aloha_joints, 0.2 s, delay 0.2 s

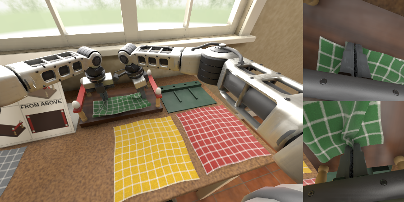R joints 88 14 -94 61 81 -94 -46, 555 -127 43, 1 -22 -98, 100 5 0, 3. L joints 89 7 -97 53 86 -77 49, 598 52 42, 17 0 -99, 4 -100 1, 2. Torso joints 309. Base. Head -18 42. Camera 118 -25 409, 71 -23 -67, -31 -95 0
[1.554, 0.129, -1.685, 0.921, 1.502, -1.350, 0.853, 0.02, 1.534, 0.250, -1.638, 1.067, 1.418, -1.644, -0.798, 0.02, 0.309, 0.000, 0.000, 0.000, -0.315, 0.734]

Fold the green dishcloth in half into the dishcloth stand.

[1.536, 0.024, -1.665, 0.728, 1.513, -1.344, 0.696, 0.00, 1.525, 0.270, -1.636, 1.039, 1.417, -1.641, -0.772, 0.05, 0.309, 0.000, 0.000, 0.000, -0.314, 0.734]
